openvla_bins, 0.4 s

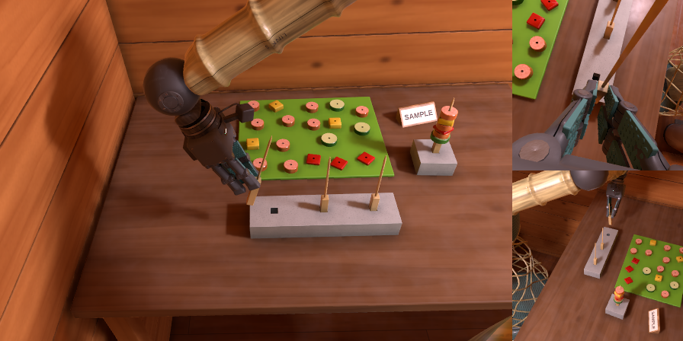R -22 17 797, 45 62 64, -1 72 -69, 13. Base. Camera 725, -4 -69 -72

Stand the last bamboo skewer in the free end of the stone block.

150 127 134 128 157 95 0 128 128 128
